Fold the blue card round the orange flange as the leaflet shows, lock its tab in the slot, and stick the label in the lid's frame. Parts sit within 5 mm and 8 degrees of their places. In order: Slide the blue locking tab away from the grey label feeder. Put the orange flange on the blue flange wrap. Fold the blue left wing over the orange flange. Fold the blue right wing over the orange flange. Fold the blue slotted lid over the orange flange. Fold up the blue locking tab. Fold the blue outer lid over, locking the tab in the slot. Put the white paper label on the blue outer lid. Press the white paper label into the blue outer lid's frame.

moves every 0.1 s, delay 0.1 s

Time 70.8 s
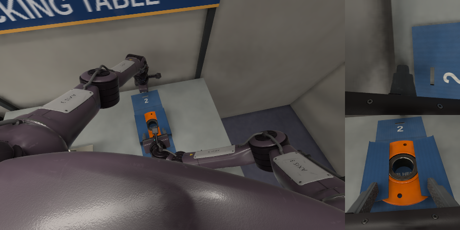C562 R478676324479564574596500527086e567600279 L460687401495596528508529404000e451581319 E512562

L492499488498501488500
L499493497502502484500
L500491499503501482500
L501490499503498481500
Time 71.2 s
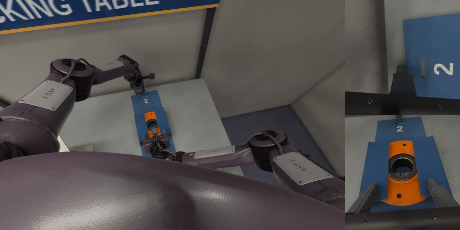C562 R478677324479564574596500527086e567600279 L458687396511596525511524403000e432575321 E512562

L502489498502497481500
L502488497502497482500
L502487496502497483500
L502485494501498484500
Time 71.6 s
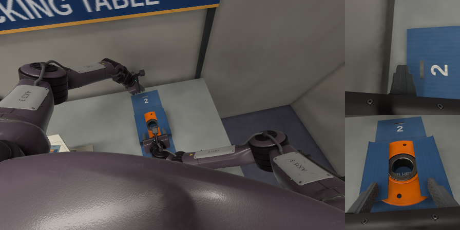C562 R478677324479564574596500527086e567600279 L458682396536589529521522405000e418575316 E512562

L502482493498499487500
L503480490493500492500
L505480488488500495500
L505483487484500495500
